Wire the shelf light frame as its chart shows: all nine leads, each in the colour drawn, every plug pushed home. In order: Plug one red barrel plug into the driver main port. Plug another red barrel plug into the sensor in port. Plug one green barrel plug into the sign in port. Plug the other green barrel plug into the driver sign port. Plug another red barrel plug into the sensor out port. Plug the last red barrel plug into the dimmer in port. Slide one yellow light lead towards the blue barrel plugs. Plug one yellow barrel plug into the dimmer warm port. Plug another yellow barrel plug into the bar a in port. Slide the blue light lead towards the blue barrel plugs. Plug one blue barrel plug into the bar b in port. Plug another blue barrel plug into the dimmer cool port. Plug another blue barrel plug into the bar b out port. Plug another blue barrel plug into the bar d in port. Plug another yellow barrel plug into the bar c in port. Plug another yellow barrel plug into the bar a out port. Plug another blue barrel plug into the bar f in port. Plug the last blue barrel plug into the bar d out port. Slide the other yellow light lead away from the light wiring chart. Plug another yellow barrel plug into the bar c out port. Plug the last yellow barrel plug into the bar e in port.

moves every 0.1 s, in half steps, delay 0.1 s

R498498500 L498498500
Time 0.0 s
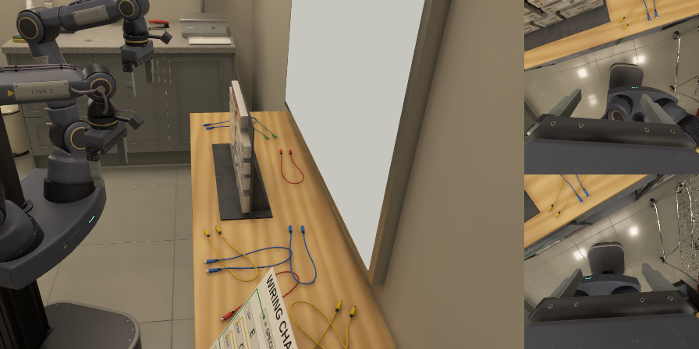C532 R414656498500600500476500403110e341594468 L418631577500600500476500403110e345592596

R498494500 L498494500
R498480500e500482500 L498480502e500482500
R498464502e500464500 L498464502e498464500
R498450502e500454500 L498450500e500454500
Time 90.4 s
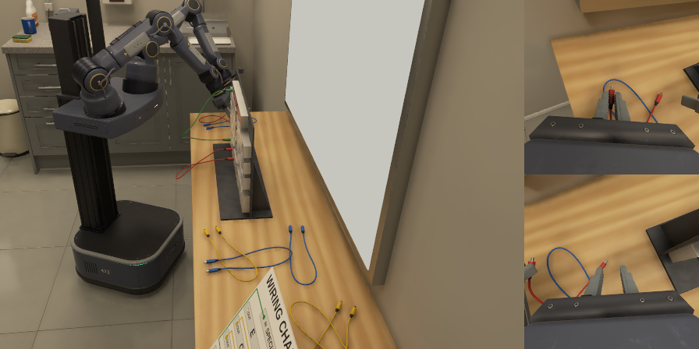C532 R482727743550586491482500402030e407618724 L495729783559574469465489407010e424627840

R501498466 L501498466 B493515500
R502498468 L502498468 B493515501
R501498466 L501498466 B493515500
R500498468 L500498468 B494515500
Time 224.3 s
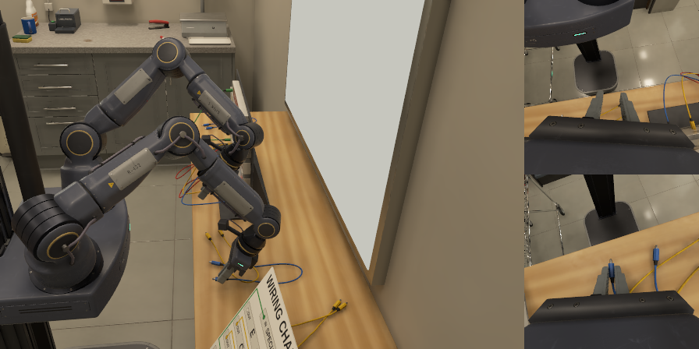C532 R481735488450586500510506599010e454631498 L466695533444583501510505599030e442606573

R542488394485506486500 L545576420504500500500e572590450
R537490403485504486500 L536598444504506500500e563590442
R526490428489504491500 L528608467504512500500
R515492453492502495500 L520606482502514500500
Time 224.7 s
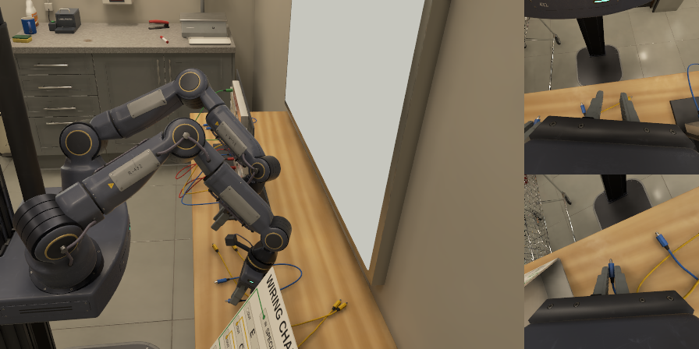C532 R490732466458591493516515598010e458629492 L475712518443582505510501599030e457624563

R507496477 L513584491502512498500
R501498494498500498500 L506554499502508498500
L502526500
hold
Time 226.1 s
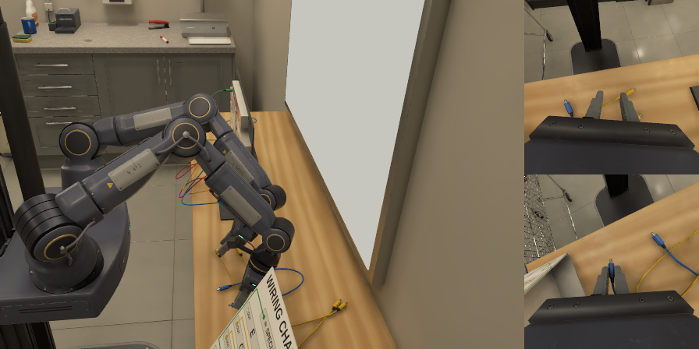C532 R492729463460592495518513598010e459628490 L480729514443582508513500599030e463639555

R496406520531502495500 L546510425500448498500e511568487
R496418518527502495500 L533502423500442500500e509556495
R497444512519502496500 L514492427500444500500e503530506
R497472506 L498486447498458500500e500512520
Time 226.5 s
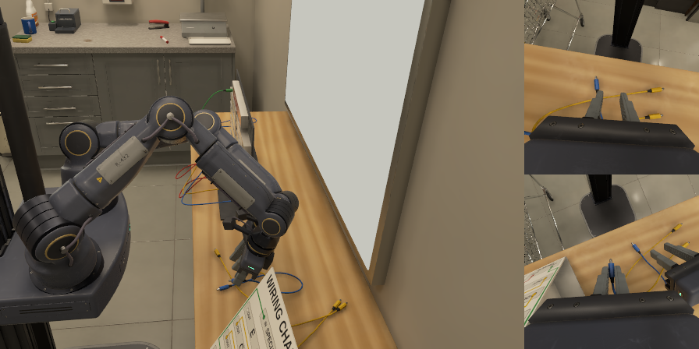C532 R492712467464592513519493598010e454612483 L489730498445582487476499597030e465650552

L490486467498472502500e498504522
L492490485498486500500e500504514
Le499500506
hold
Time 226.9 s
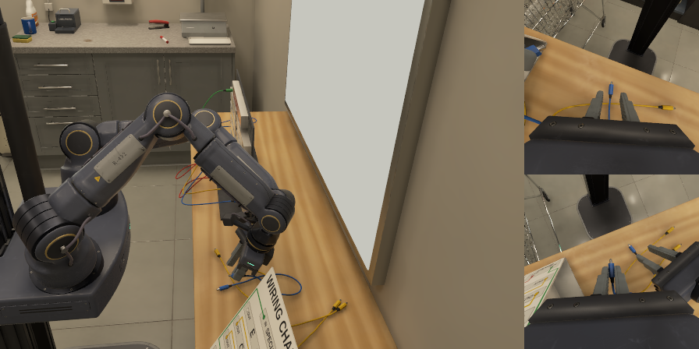C532 R492710467464592515519491598010e453609481 L488728492448582476459500591030e465651556

L498498500
hold
hold
hold
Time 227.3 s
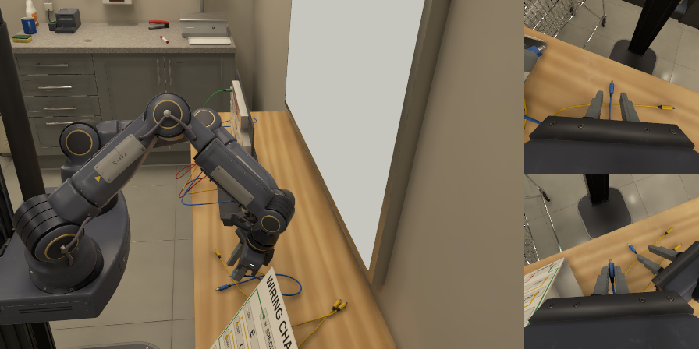C532 R492710467464592515519491598010e453609481 L488728492448582476459500591030e465651556

hold
hold
hold
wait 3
L490514497
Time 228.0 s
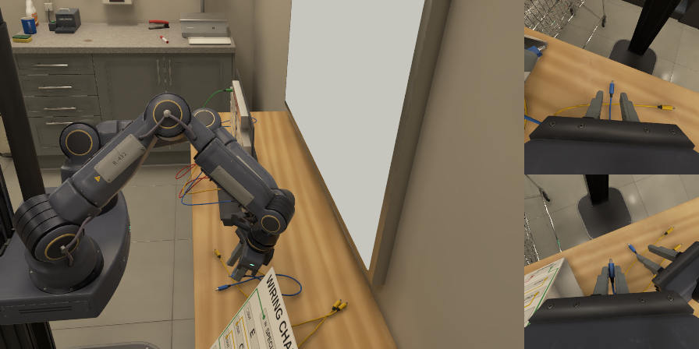C532 R492710467464592515519491598010e453609481 L488728492448582476459500591030e465651556

L481530494
L475542493
L475544493500500500500
L479538494
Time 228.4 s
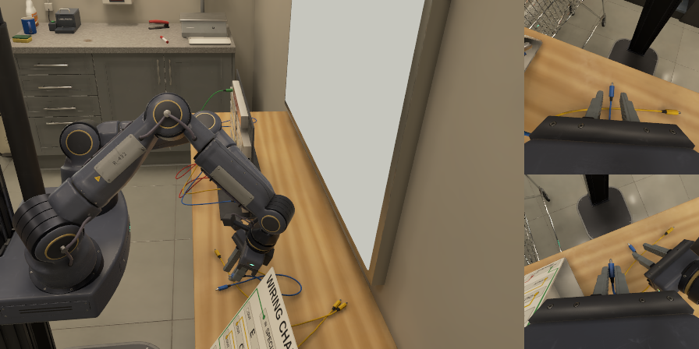C532 R492710467464592515519491598010e453609481 L485733491448582476459500591030e465653556

L485532494
L490524497
L492520499500502500500
L494510499
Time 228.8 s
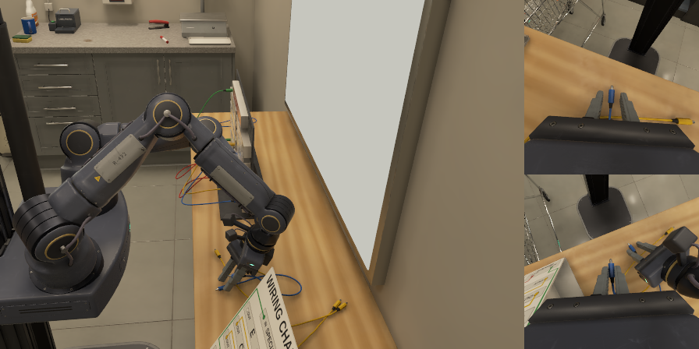C532 R492710467464592515519491598010e453609481 L482741490448582476459500591030e465657556

hold
hold
L500498500500500500470
hold
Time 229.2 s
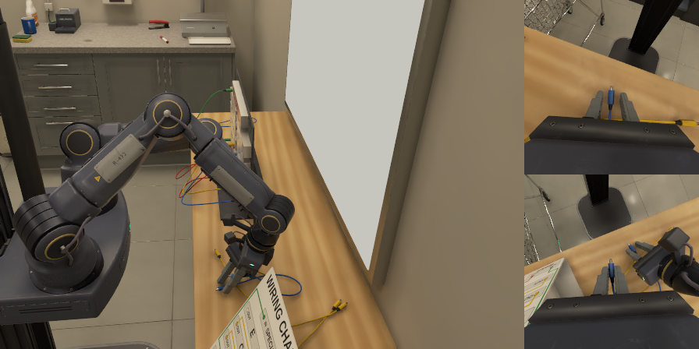C532 R492710467464592515519491598010e453609481 L481742490447582477460500592030e465658555

hold
hold
hold
hold
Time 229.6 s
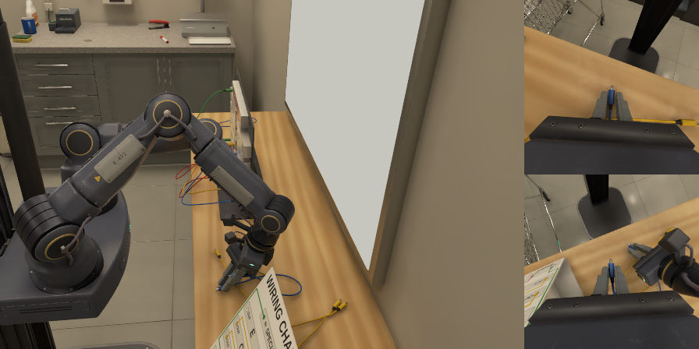C532 R492710467464592515519491598010e453609481 L481742490447582477460500592011e466658555

hold
hold
hold
hold
R517486496 L498476500
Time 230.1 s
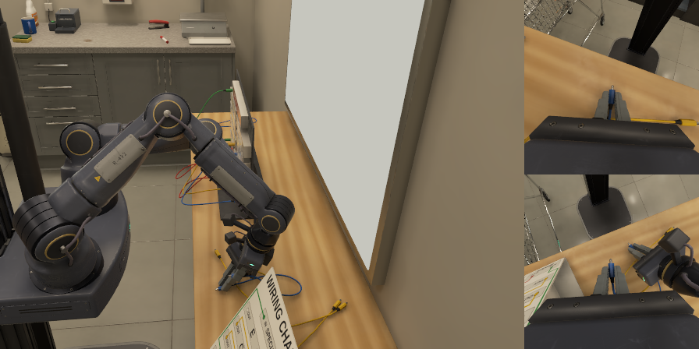C532 R492710467464592515519491598010e453609481 L481742490447582477460500592011e466658555

R537472492 L498450500
R546458487 L502430502
R546444487 L504420504
R533422492 L510406505
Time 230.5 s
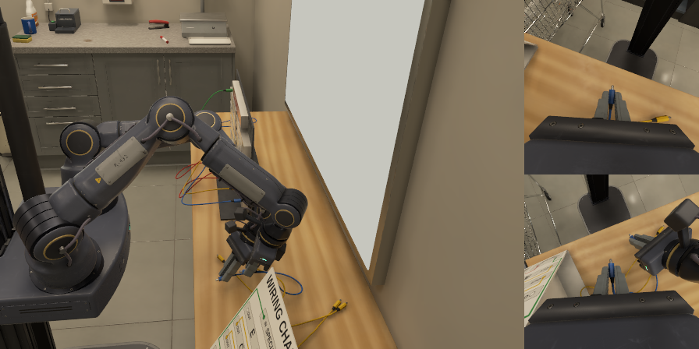C532 R500703465464592515519491598010e455610479 L482731490448582477460500592011e465653557

R521404496502506502500 L513392507
R508404503501524506500 L517378510e491460513
R501416508503544510500 L521368510
R499446512505556513500 L521370512
